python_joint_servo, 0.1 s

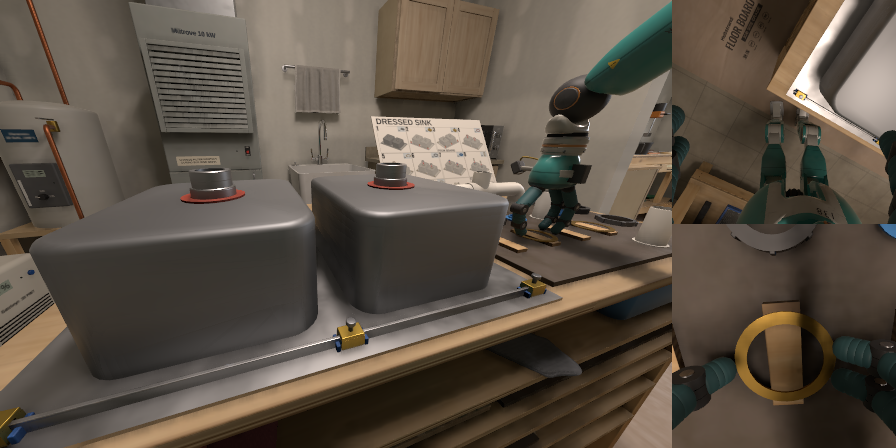R joints 72 129 -106 100 -63 50 -86, 182 -657 27, 1 0 -100, -49 -87 0, 61, tips 0 -40 138, 12 39 139, -12 39 139. L joints 122 46 -66 77 -68 110 -25, 468 71 349, 0 0 -100, 0 -100 0, 126, tips 0 75 145, 12 -74 147, -12 -74 147. Torso joints 467. Base. Head -46 20. Camera 172 -67 196, 65 -67 -34, -72 -70 0
right.servo_j([1.259, 2.248, -1.848, 1.747, -1.107, 0.881, -1.509])
right.gripper.move(0.061)
right.move_thumb(0.000, -0.040, 0.138)
right.move_index(0.012, 0.039, 0.139)
right.move_middle(-0.012, 0.039, 0.139)
left.servo_j([2.129, 0.796, -1.157, 1.346, -1.195, 1.928, -0.445])
left.gripper.move(0.126)
left.move_thumb(0.000, 0.075, 0.145)
left.move_index(0.012, -0.074, 0.147)
left.move_middle(-0.012, -0.074, 0.147)
torso.move(0.467)
base.move(0.000, 0.000, 0.000)
head.move(-0.800, 0.349)

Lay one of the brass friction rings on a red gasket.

right.servo_j([1.255, 2.238, -1.859, 1.744, -1.105, 0.865, -1.509])
right.gripper.move(0.062)
